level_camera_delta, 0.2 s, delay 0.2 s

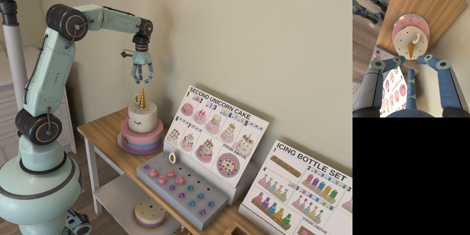R -126 525 1132, 1 100 0, 67 0 75, 30, tips 0 -23 146, 20 12 146, -20 11 146. Base. Camera 845, 5 54 84, 100 -8 0

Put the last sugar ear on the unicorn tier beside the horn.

R567555418500501500500t500500500i500500500m500500500 B500500500
